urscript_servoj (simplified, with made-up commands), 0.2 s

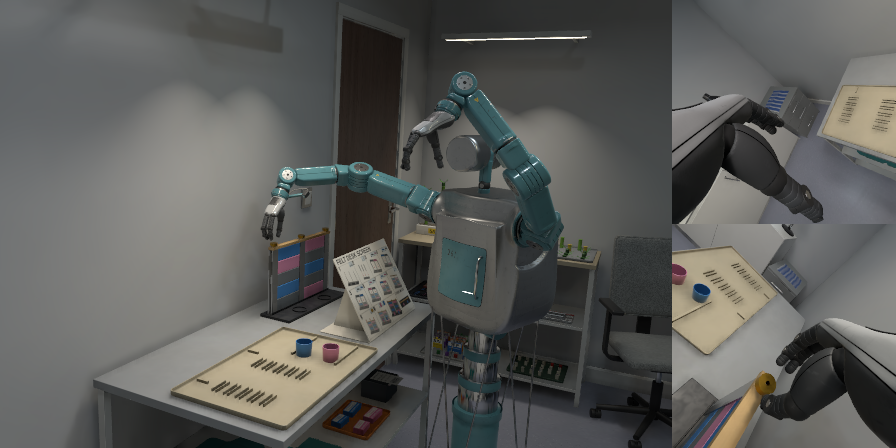R joints -47 120 37 53 146 -62 -56, 540 -528 305, 0 0 -100, 85 52 0, 42, tips 15 19 124, 21 75 125, 4 76 125. L joints 131 26 -62 70 79 -115 42, 478 183 624, 0 0 -100, -100 0 0, 96, tips 15 12 123, 21 -106 124, 4 -106 125. Torso joints 348. Base. Camera 1494 1355 750, -53 -83 -18, -84 54 4
right: servoj([-0.8265, 2.0911, 0.6480, 0.9306, 2.5474, -1.0900, -0.9854])
right: rq_move(144)
right: set_thumb([0.015, 0.019, 0.124])
right: set_index([0.021, 0.075, 0.125])
right: set_middle([0.004, 0.076, 0.125])
left: servoj([2.2931, 0.4464, -1.0907, 1.2245, 1.3832, -2.0088, 0.7325])
left: rq_move(0)
left: set_thumb([0.015, 0.012, 0.123])
left: set_index([0.021, -0.106, 0.124])
left: set_middle([0.004, -0.106, 0.125])
set_torso([0.348])
set_base([0.000, 0.000, 0.0000])

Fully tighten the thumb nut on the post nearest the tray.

right: servoj([-0.8246, 2.0895, 0.6462, 0.9322, 2.5468, -1.0885, -0.9845])
right: set_index([0.021, 0.076, 0.125])
right: set_middle([0.004, 0.077, 0.125])
set_base([0.000, 0.000, -0.0003])
